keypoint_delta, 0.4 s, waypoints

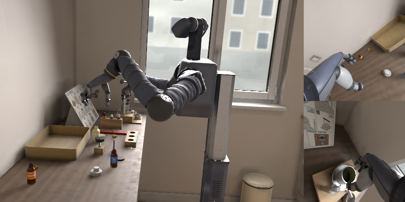R -175 528 2296, 0 100 0, -56 0 83, 42, tips 15 8 125, 15 86 126, 6 43 74, -10 41 65, -22 39 60. L -217 307 1260, 0 100 0, 100 0 -4, 73, tips 15 -3 125, 24 -91 126, 7 -91 125, -10 -40 66, -22 -39 60. Base. Camera 682, 1 22 98, 100 -6 0

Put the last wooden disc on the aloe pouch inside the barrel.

R502418478504500498494500501t500499500i500502500m500500500r500500500l501500500 L500500500505500499496500500t500501500i500500500m500500500r500500500l500500500 B500500500
